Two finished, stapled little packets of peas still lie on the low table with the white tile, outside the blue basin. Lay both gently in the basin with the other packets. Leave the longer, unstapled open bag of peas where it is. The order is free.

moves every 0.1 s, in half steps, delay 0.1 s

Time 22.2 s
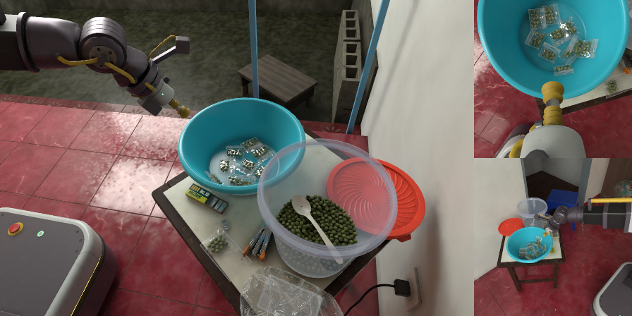C549 R469602370547587512557480420040e423554358

hold
hold
hold
hold
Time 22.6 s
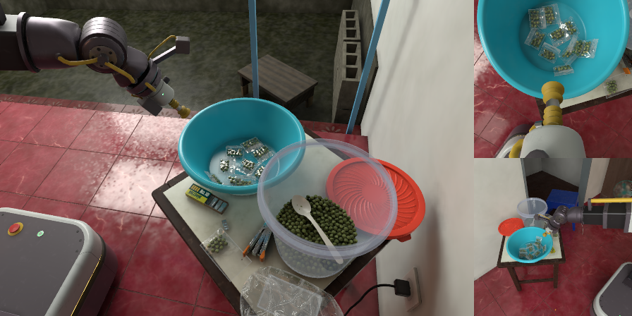C549 R469602370547587512557480420040e423554358

done
